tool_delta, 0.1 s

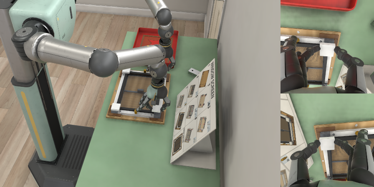R 74 1110 1051, 0 100 0, -99 0 16, 34, tips 0 -27 145, 23 85 143, 0 25 146, -23 79 145. L 120 1110 1346, -1 100 1, 99 1 -15, 34, tips 0 27 145, 23 -81 144, 0 -25 146, -23 -80 145. Base. Camera 2025, 0 69 72, 100 0 0

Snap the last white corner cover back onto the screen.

R499499503501500500486t500512496i500504497m500481493r500500500 L499500503499500500485t500487496i500502501m500521493r500502501 B500500500
